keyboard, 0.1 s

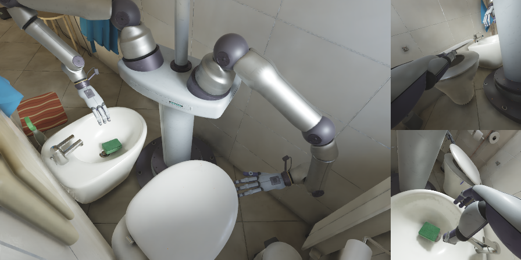R -406 842 754, -1 100 -1, 67 0 -74, 84, tips 16 1 137, 27 102 138, 6 102 138, -16 102 134. L 311 950 452, -46 88 13, 85 41 32, 32, tips 61 -114 82, 34 -159 105, 6 -167 114, -22 -160 106. Camera 1380, 5 78 63, 100 -6 0

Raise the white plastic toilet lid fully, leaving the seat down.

L> a3 r11 s2 j1 z5 middle 0 -1 -2
